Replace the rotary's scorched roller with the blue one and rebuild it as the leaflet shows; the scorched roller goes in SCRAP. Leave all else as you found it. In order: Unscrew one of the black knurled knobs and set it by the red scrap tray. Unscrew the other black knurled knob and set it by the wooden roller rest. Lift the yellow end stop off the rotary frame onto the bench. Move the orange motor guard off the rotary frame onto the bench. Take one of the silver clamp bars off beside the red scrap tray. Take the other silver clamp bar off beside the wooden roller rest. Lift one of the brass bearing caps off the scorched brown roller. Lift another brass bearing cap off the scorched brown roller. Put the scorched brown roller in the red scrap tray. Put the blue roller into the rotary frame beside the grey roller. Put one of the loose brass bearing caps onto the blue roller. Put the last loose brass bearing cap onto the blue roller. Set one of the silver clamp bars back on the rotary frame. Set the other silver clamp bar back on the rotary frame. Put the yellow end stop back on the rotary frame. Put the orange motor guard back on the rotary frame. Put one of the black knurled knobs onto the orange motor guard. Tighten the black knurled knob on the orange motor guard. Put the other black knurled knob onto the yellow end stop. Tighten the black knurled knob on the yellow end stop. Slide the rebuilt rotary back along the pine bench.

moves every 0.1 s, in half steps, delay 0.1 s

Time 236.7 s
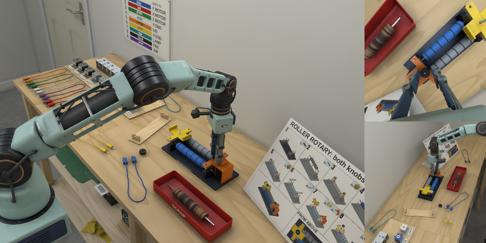C534 R534700491500600501476499597037e481598429

hold
R500500500500500500463
hold
hold
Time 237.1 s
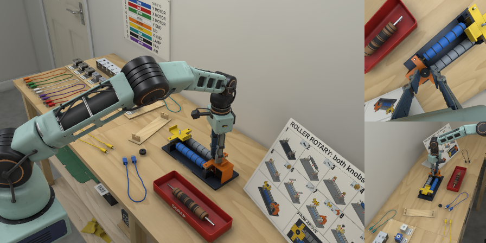C534 R534700491500600501472499596030e481598429

hold
hold
hold
hold
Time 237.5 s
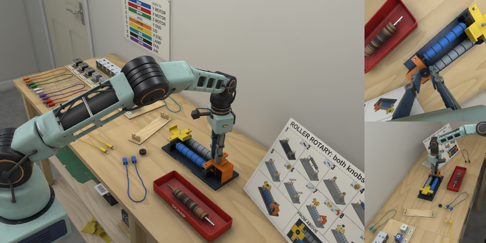C534 R534700491500600501472500596026e481598429

hold
R500500500500544500500
R500500500500588500500
R499500502500604500500
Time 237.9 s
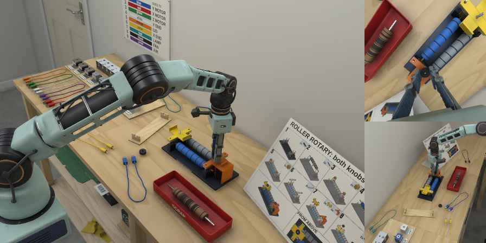C534 R534700491500600501485499599026e480597429

R499500502500604500500
R499500502500604500500
R499500502500604500500
R499500502500604500500
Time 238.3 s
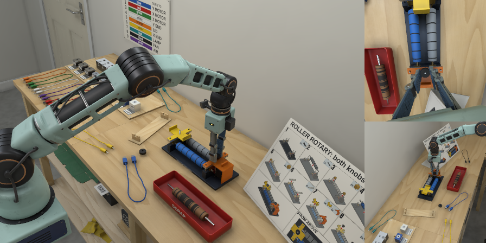C534 R534700491500600501560500580026e477595434

R499500502500604500500
R499498502500604500500
R499498502500606500500e490494515
R499498502500604500500
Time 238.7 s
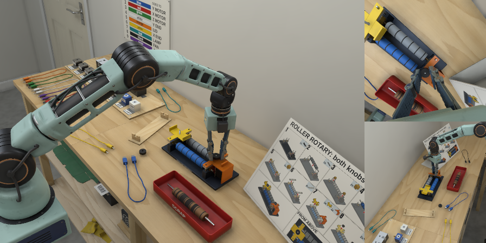C534 R534700491500600500600500504026e474593439

R499498502500604500500
R499498502500604500500
R499498502501604498500
R499498502500604500500
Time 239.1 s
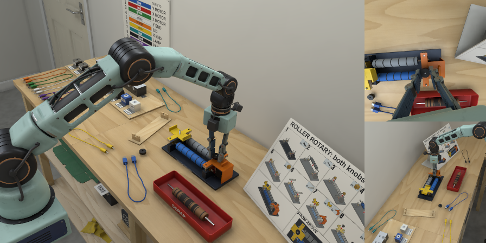C534 R534701491500600501579501439026e472592443

R499498502500604500500
R499498502500604500500
R499498502500604500500
R499498502500602500500
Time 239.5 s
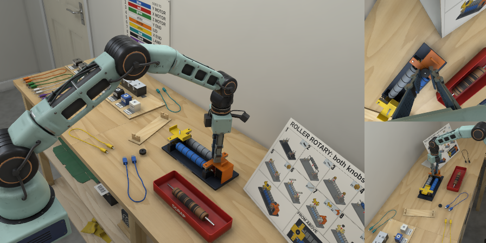C534 R534701491500600501512501401026e468592448

R499498502501604498500
R501498503501604498500
R501498503500604500500
R501498503500606500500
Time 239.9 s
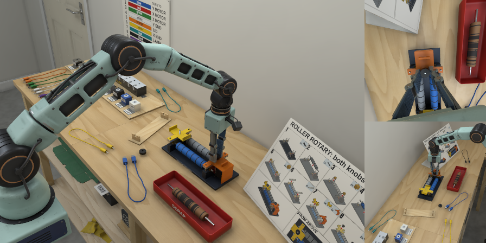C534 R534701491500600500431500428026e465592453

R501496503501604498500
R501496503501604498500
R501496503500604500500
R501496503500604500500
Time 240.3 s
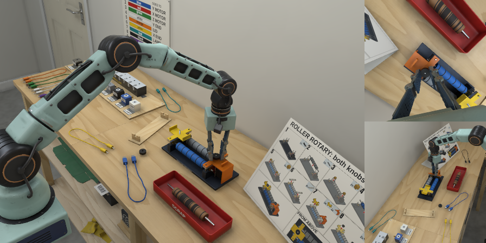C534 R534701491500600501401500489026e462593458

R501496503500600500500
R501496503500582500500
R501496503500558500511
R501496503500530500500
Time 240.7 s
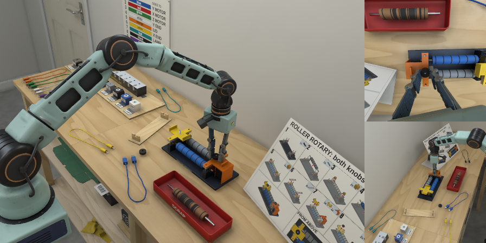C534 R534701491500600501421499561026e459595462

hold
hold
R499502497500500500500
hold
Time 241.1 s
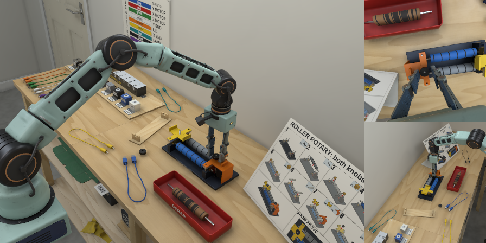C534 R534700492500600501426499568037e459596463

hold
hold
R500500500500456500500
R500500500500412500500
R501500498500396500500
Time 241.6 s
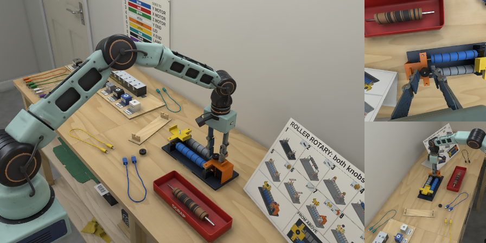C534 R534701491500600501424499565037e459595462

R501500498500396500500
R500500500500394500500
R500500500500396500500
R500500500500396500500
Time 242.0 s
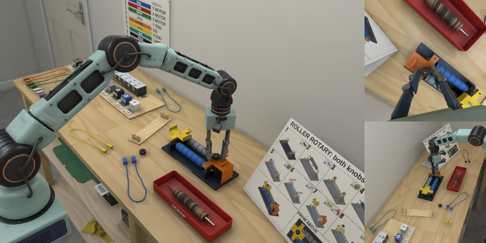C534 R534701491500600501402500483037e462593457

R500500500500396500500
R500500500500394500500
R500500500500396500500
R500500500500396500500
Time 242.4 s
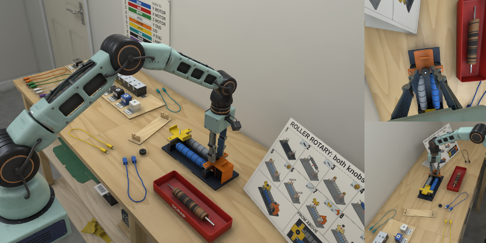C534 R534700491500600501436500424037e465592453

R500500500500396500500
R501500498500396500500
R498500499500396500500
R498500499500396500500
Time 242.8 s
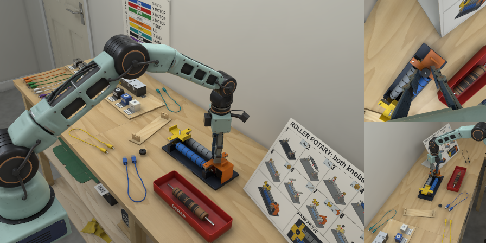C534 R534700492500600501509501400037e468591448

R500500500500396500500
R500502500500396500500
R500502500500396500500
R500500500500394500500
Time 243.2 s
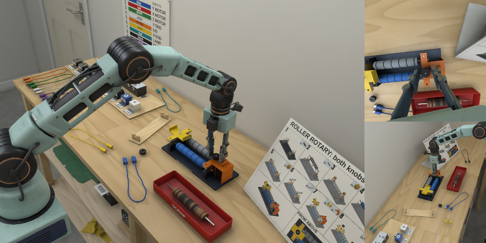C534 R534700491500600501583500444037e471592443

R500500500500396500500
R500500500500396500500
R500500500498396499500
R500500500498396499500e517512475
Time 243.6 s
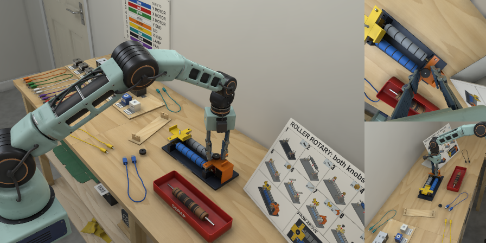C534 R534700491500600501598500521037e475593438

R500502500500396500500
R501502498500398500500
R500500500500396500500
R500500500500394500500
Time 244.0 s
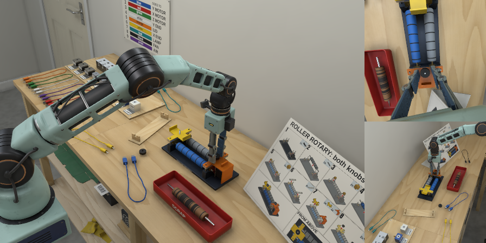C534 R534701491500600501555499584037e478595433

R501500498500398500500
R500500500500420500500
R499500502500442500500
R500500500500468500500
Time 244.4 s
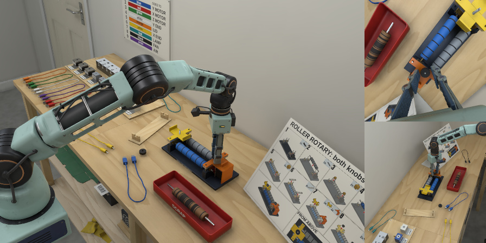C534 R534700491500600501491499600037e481598429

hold
hold
R499500502500502500463
hold
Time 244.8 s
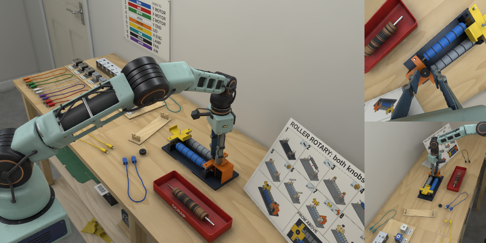C534 R534700491500600501472499596037e481598428

hold
hold
hold
hold
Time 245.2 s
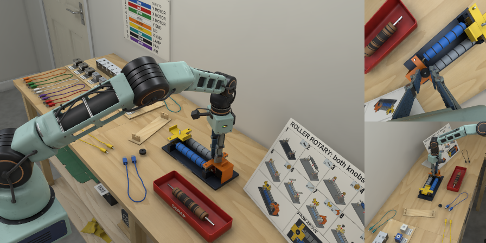C534 R534700491500600501472499596027e481598429

hold
hold
R502500501500544500500
R500500500500588500500
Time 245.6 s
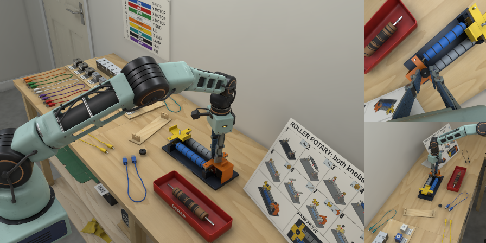C534 R534700491500600501472499596026e481598429

R500500500500602500500
R500500500500604500500
R500500500500604500500
R500500500500604500500
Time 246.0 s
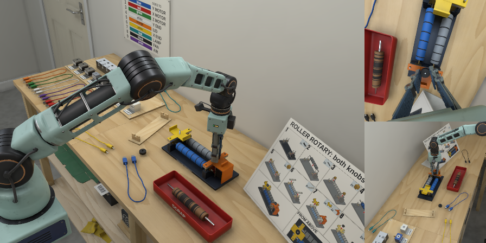C534 R534701491500600501533499594026e478596433

R500500500500604500500
R500500500500606500500
R500500500500606500500
R500500500500606500500
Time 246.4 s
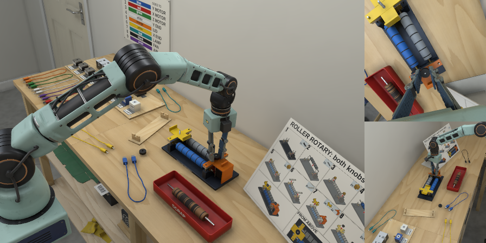C534 R534701491500600501590500543026e475594437

R500498500500604500500
R500498500500604500500
R499498502500604500500
R499498502500606500500
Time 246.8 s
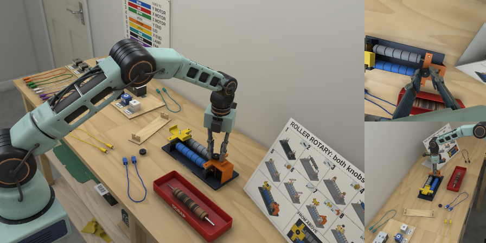C534 R534701491500600501590501457026e472592442

R499498502500604500500
R499498502500604500500
R499498502500604500500e489498516
R499498502500606500500
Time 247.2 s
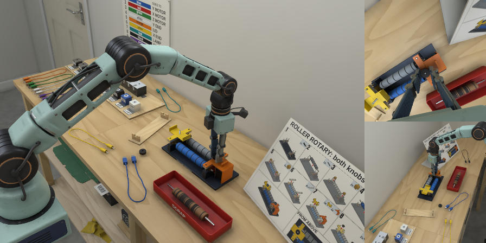C534 R534701491500600501542501409026e469592447

R499498502500604500500
R499498502500604500500
R499498502500604500500
R499498502500604500500
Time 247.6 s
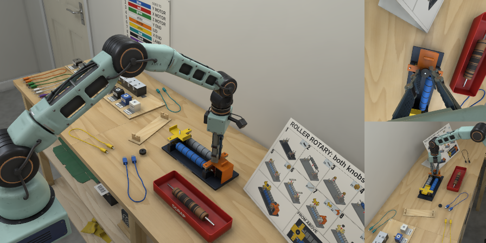C534 R534701491500600501465501407026e466592451

R499498502500604500500
R501498503500604500500
R501496503500606500500
R501496503500606500500
